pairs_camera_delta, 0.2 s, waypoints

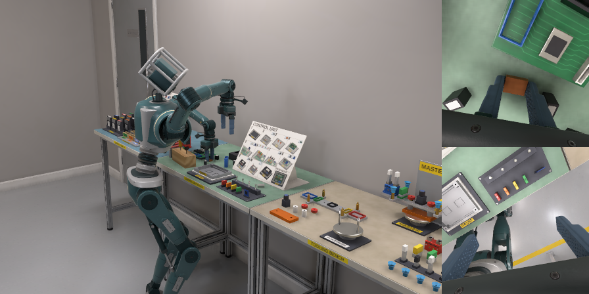R 31 -88 2256, 0 96 28, 32 27 -91, 110. L -68 71 2832, 0 96 28, 67 -21 71, 31. Base. Camera 880, 0 -96 -28

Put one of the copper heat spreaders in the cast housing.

R: position x=+0 y=+0 z=+0 | L: position x=+0 y=+0 z=+0 grip=-11 | base forward=+0 left=+0 turn_left=+0.0
